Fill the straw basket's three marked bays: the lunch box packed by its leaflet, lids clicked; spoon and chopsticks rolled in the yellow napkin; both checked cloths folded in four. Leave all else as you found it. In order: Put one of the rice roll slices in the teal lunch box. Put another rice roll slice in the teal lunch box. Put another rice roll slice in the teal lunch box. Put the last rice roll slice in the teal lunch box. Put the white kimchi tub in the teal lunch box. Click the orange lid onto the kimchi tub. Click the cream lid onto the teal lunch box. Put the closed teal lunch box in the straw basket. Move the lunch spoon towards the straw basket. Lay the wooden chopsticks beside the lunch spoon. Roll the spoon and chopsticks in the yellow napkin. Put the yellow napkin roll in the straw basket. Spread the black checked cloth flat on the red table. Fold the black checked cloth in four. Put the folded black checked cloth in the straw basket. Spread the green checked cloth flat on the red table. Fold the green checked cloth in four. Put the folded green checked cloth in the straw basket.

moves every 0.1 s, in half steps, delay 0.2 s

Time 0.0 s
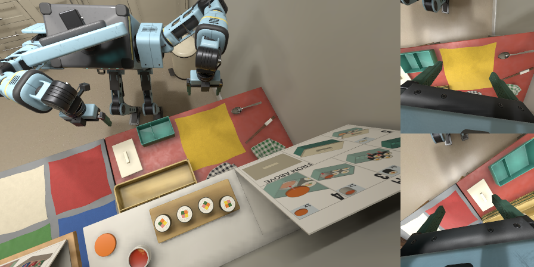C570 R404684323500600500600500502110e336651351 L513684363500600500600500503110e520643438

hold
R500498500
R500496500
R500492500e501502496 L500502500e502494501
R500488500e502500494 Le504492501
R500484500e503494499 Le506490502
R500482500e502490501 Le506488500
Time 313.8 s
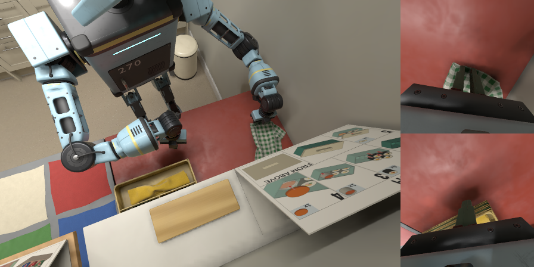C570 R482720310501599486600500502000e412661286 L588739351501600497596500528007e562682426

hold
hold
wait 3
L500488500500504500500
L500476500500508500500
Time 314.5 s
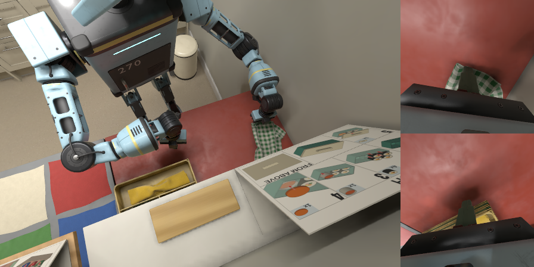C570 R482720310501599486600500502000e412661286 L588739351501600497596500528000e562682426

L503470499500510500500
L500474500500508500521
L490482497
L481492492500502500536
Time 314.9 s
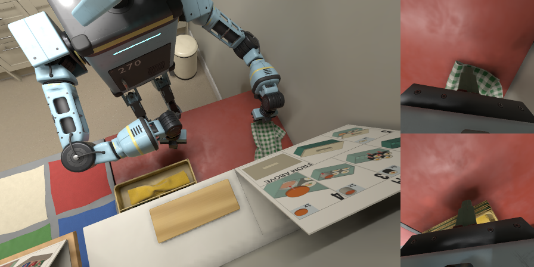C570 R482720310501599486600500502000e412661286 L588735351501600497597500523000e563681426

L478498491
L480500492
L487506496
L496510499
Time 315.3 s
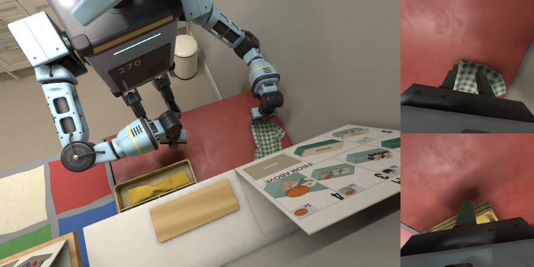C570 R482720310501599486600500502000e412661286 L585732350501600497598500521042e563681426

L500508500
hold
hold
hold
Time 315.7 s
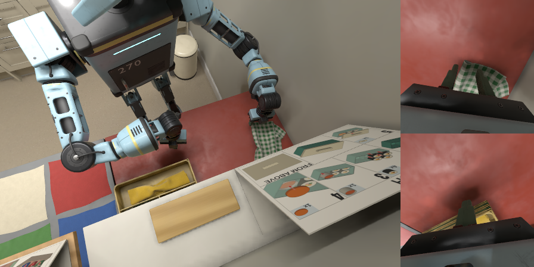C570 R482720310501599486600500502000e412661286 L583733349501600497598500521042e562681425

L497514501499512502500
L495526503497522501500
L497524501498516499500
L500514500
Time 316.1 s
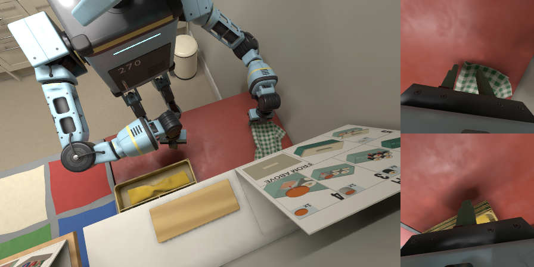C570 R482720310501599486600500502000e412661286 L583736349500600497599500515042e562682425

L500510500500500500500
L500510500500500500491
L503506499
L504506501502500501491
